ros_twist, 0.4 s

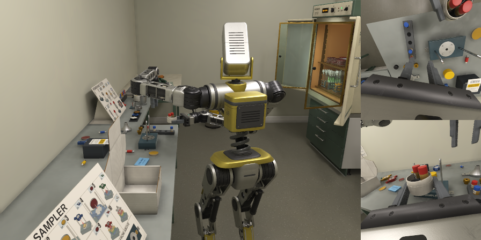R 380 242 138, -8 100 0, 100 8 0, 57. L 506 319 207, -1 -1 -100, -78 62 0, 34. Base. Camera -1305 648 687, 92 -25 -30, -27 -96 -1

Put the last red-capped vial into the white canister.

right_twist: {linear: {x: 0.000, y: 0.000, z: 0.000}, angular: {x: 0.00, y: 0.00, z: 0.00}}
right_gripper: {position: 0.047}
left_twist: {linear: {x: 0.136, y: 0.064, z: -0.193}, angular: {x: 0.00, y: 0.00, z: -0.92}}
left_gripper: {position: 0.034}
cmd_vel: {linear: {x: 0.000, y: 0.000}, angular: {z: 0.000}}
